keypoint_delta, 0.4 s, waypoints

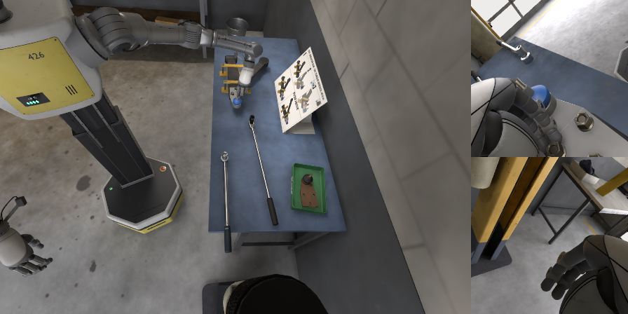R -577 831 87, 0 100 0, 60 0 -80, 43, tips 14 21 134, 25 81 135, 7 80 136, -11 81 131. L 95 931 966, 0 100 1, 23 -1 97, 14, tips 16 -36 134, 26 -66 135, 6 -66 135, -11 -47 60. Base. Camera 1025, 6 87 50, 100 -7 0

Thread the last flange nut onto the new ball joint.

R499500501497499503502499496t500499500m500500500r500500500 L496502502467500500534500502t500503500i500496500m500496500r500501500 B500500500
